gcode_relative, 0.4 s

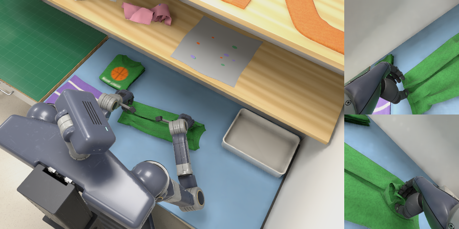R 517 -122 832, 0 0 -100, 99 13 0, 26, tips 15 26 124, 21 68 126, 4 67 125, -13 68 122, -27 69 110. L 464 155 883, 7 0 -100, -99 -12 -7, 27, tips 15 -26 124, 21 -67 125, 4 -68 125, -12 -68 122, -28 -70 110. Base. Camera -202 -395 2224, 47 22 -86, 50 -87 6

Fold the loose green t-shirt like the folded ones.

T1 G91 G1 X-1.9 Y-5.2 Z23.4 A0.0 B0.0 C3.9 S26.4
